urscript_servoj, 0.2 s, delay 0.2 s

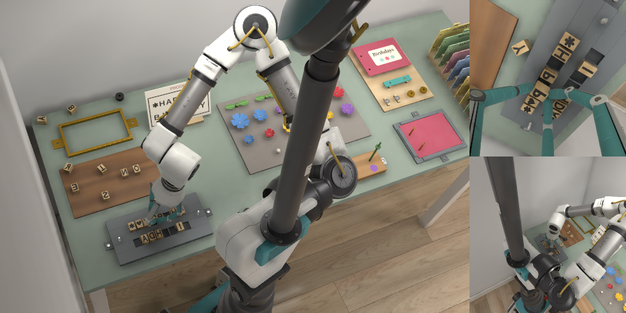R joints 126 6 -116 124 -84 47 126, 302 117 55, 8 20 -98, -97 26 -3, 16, tips 0 -31 201, 7 3 200, -5 3 200. Torso joints 288. Base. Camera -262 499 1572, 34 -39 -86, -61 -79 11
servoj([2.1925, 0.1050, -2.0297, 2.1558, -1.4598, 0.8169, 2.2053])
rq_move(231)
set_thumb([0.000, -0.031, 0.201])
set_index([0.007, 0.003, 0.200])
set_middle([-0.005, 0.003, 0.200])
set_torso([0.288])
set_base([0.000, 0.000, 0.0000])

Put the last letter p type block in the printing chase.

servoj([2.1813, 0.0799, -2.0381, 2.1394, -1.4598, 0.8279, 2.1810])
rq_move(253)
set_thumb([0.000, -0.026, 0.200])
set_index([0.003, -0.001, 0.198])
set_middle([-0.003, 0.001, 0.199])
set_base([0.000, 0.000, -0.0001])
